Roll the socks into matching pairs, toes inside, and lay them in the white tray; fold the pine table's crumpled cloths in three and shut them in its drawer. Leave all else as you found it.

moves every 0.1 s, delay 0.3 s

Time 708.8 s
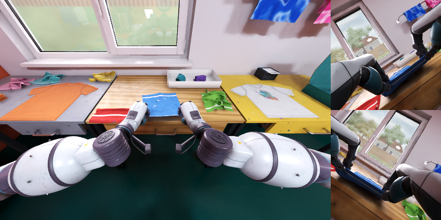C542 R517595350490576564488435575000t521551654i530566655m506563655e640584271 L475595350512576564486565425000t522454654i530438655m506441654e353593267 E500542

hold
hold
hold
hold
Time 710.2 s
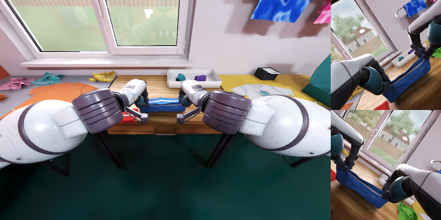C542 R517571350492588547486452587000t521551654i530567655m506563655e637567285 L475570350509588547484548414000t522454654i530438655m506441654e358578285 E500542

R500450500491500498500e486466521 L501449500491499501500e518465529
R500453500492500499500e486468518 L500453500492499501500e517467525
R500458500493500499500e487471515 L500458500493500501500e515469521
R500468500495500499500 L500468500495500501500e506468512
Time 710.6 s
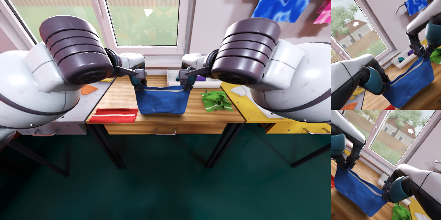C542 R517550349494594535485465592000t521551654i530567655m506563655e632552295 L475549349507594535483535408000t522454654i530438655m506441654e365563298 E500542

R499477500497500499500 L500476500497500501500e500468505
R500488500498500500500 L500487500e498480501
R500495500 L500496500499500500500e498492500
hold
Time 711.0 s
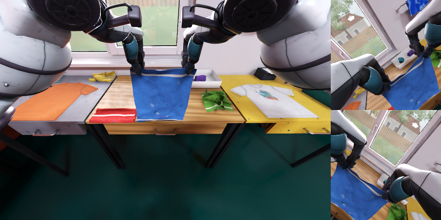C542 R517536348496596527484472595000t521551654i530567655m506563655e628543300 L475535349505596527482528406000t522454654i530438655m506441654e368550304 E500542

L500500501
hold
hold
hold
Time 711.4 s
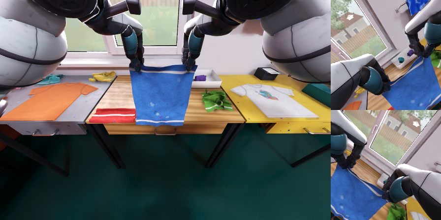C542 R517534348495596527484473595000t521551654i530567655m506563655e627542300 L475534349505596526482527405000t522454654i530438655m506441654e368548304 E500542

L500500500
hold
hold
hold
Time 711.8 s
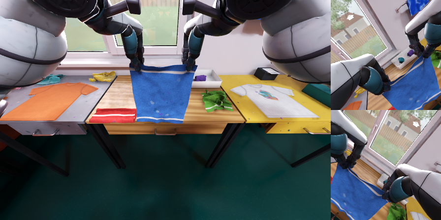C542 R517534348495596527484473595000t521551654i530567655m506563655e627542300 L475534349505596527482527405000t522454654i530438655m506441654e368548304 E500542

hold
R500506500 L501507500
R501512501499500500500 L502515501499500500500
R502518502497500499500 L502523502498500501500
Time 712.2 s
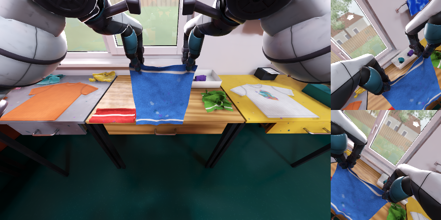C542 R517534348495596527484473595000t521551654i530567655m506563655e627542300 L475534349505596527482527405000t522454654i530438655m506441654e368548304 E500542

R502521502497500499500 L502527502497500501500
R501524503496500499500 L502528503495500501500
R501523506495500499500 L502527506495500501500
R501521516494500499500 L502522516494500501500
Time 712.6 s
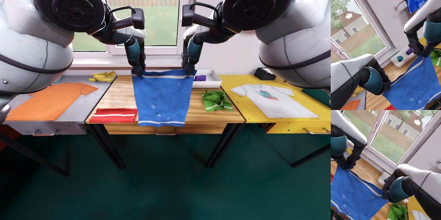C542 R517540349496597524484475596000t521551654i530567655m506563655e628544299 L476541349504597525482525405000t521454654i530438655m506441654e368551303 E500542

R500519526493500499500e495506503 L501520525493500501500e504506502
R500518532493500499500e493504505 L500518530493500501500
R500517532494500499500e493505505 L499517530495500501500
R500519530496500499500e492508505 L499518529496500500500
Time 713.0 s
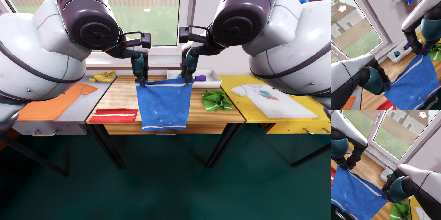C542 R518550355498599516484484597000t521551654i530567655m506563655e627550299 L477552355502599515482515403000t521454654i530438655m506441654e369557303 E500542

R500518529497500500500e493508504 L500518528496500500500
R500520528496500500500 L500520526496500501500
R500520527497500500500 L500520526497500501500
R500522526497500499500 L500522525497500500500
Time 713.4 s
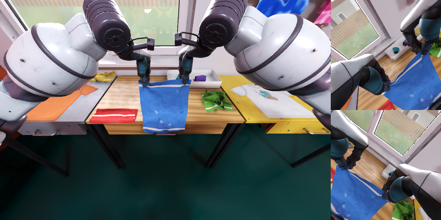C542 R518558367499600508484492598000t521551654i530567655m506563655e624553302 L477560367501600507482508402000t521454654i530438655m506441654e372559305 E500542

R500523525497501499500 L500522525497500500500
R500524525497500499500 L499523524498500501500
R500524525498500500500 L499523524498500501500
R501523525e494507503 L500523524
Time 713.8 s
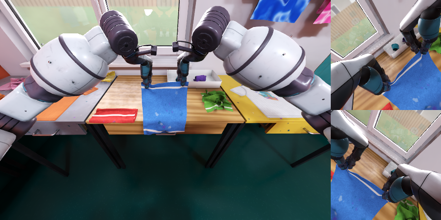C542 R518566377500600502484498599000t521551654i530567655m506563655e621555303 L477568376501600502481502402000t521454654i530438655m506441654e374562306 E500542

R501523525500500500500e494506503 L500522524e506506502
R500523525 L500523524e505506502
R500524525 L499522525
R500523526 L499524525
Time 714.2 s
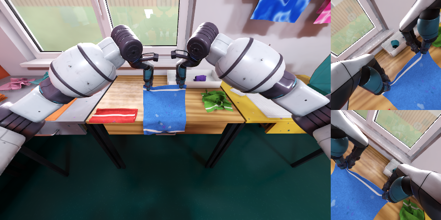C542 R518577389500600499484501599000t521551654i530567655m506563655e617559306 L477578387499600499481499402000t521454654i530438655m506441654e379566308 E500542

R501522527 L500522525
R500521526 L500520526
R500518527e489504505 L499517527
R500513527e489501506 L499512526
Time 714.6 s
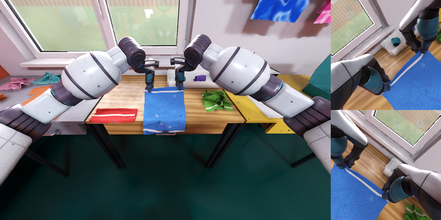C542 R518586399500600499484501599000t521551654i530567655m506563655e613563307 L477588398499600499481499402000t521454654i530438655m506441654e382569309 E500542

R500509525e488500507 L500509524
R500506520 L500506520
R500503515 L500503515
R500501508
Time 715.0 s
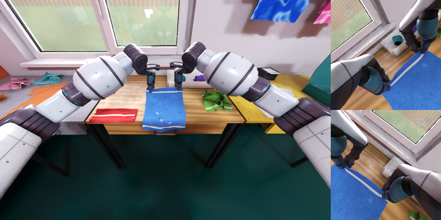C542 R518593411500600499484501599000t521551654i530567655m506563655e608565310 L477594409500600499481499402000t521454654i530438655m506441654e387571311 E500542

L500500502
L500499500500500500500
hold
hold
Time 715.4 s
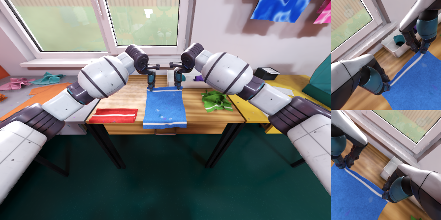C542 R518594415500600499484501599000t521551654i530567655m506563655e606565311 L477594413500600500481500402000t521454654i530438655m506441654e389571312 E500542

hold
hold
hold
hold
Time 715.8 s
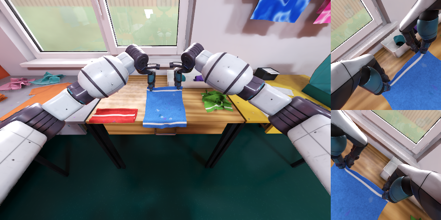C542 R518594415500600500484500599000t521551654i530567655m506563655e606565311 L477594413500600499481499402000t521454654i530438655m506441654e389571312 E500542

hold
hold
hold
hold
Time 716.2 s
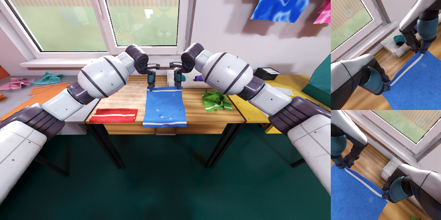C542 R518594415500600500484500599000t521551654i530567655m506563655e606565311 L477594413500600500481499402000t521454654i530438655m506441654e389571313 E500542

hold
hold
hold
hold
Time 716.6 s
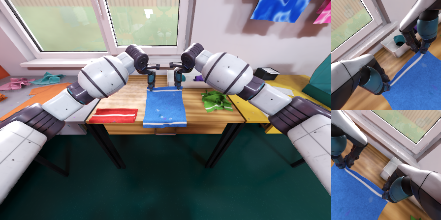C542 R518594415500600500484500599000t521551654i530567655m506563655e606565311 L477594413500600499481499402000t521454654i530438655m506441654e389571313 E500542

hold
hold
hold
hold
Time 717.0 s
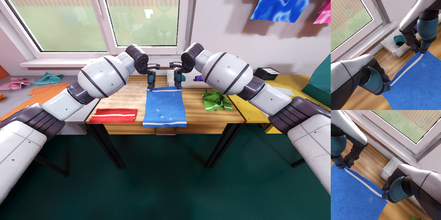C542 R518594415500600500484500599000t521551654i530567655m506563655e606565311 L477594413500600499481499402000t521454654i530438655m506441654e389571313 E500542

L500500501
R500501504 L500500504
R500501507 L500500508
R500501509 L500500510
R500501509 L500501510
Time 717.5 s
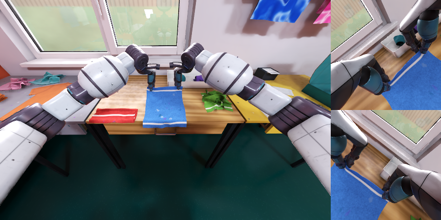C542 R518594415500600500484500599000t521551654i530567655m506563655e605565312 L477594414500600499481499402000t521454654i530438655m506441654e389571313 E500542

R500501509 L500500510
R500500508 L499500509
R500500505 L500500506
hold
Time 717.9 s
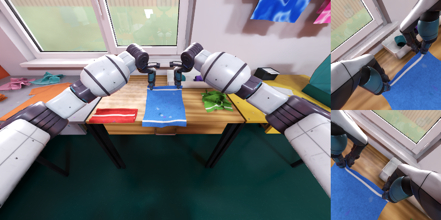C542 R518594419500600499484501599000t521551654i530567655m506563655e603565313 L477594418500600499481499402000t521454654i530438655m506441654e392570314 E500542

hold
hold
hold
hold
